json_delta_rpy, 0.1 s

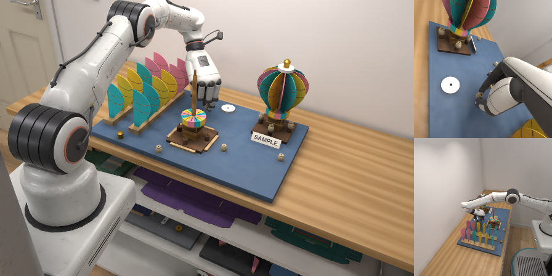R 707 -131 919, 1 0 -100, -76 -65 0, 5, tips 22 47 176, 23 83 178, 9 62 92, -14 58 82, -31 59 74. Base. Camera -405 -441 1613, 78 21 -59, 30 -95 5

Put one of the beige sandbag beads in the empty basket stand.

{"arm": {"position": {"x": -4.2, "y": 2.7, "z": 2.0}, "rotation": {"roll": 0.0, "pitch": 0.1, "yaw": -1.5}, "grip": 0.00, "middle": {"middle_x": 0.1, "middle_y": 1.1, "middle_z": -1.4}, "ring": {"ring_x": 0.5, "ring_y": 1.7, "ring_z": -1.6}}}
